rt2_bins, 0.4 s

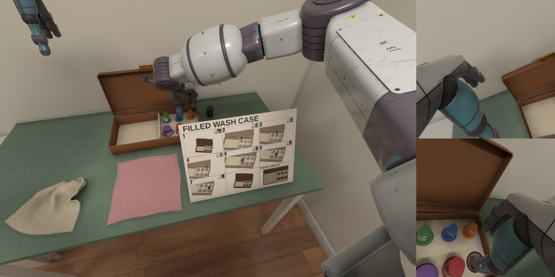R 815 -186 150, -1 0 -100, 67 -75 -1, 55, tips 21 20 154, 30 95 155, 5 96 155. L 849 173 476, 0 0 -100, -100 0 0, 119, tips 22 14 152, 30 -130 154, 6 -130 154. Base. Head -23 48. Camera 182 -29 652, 62 -26 -74, -39 -92 0

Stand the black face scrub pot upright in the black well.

0 148 55 129 137 137 143 138 128 128 128 128 128 128 128 128 128 128 128 128 128 128 128 0 128 128 128 128 128 128 128 128 128 128 128 128 128 128
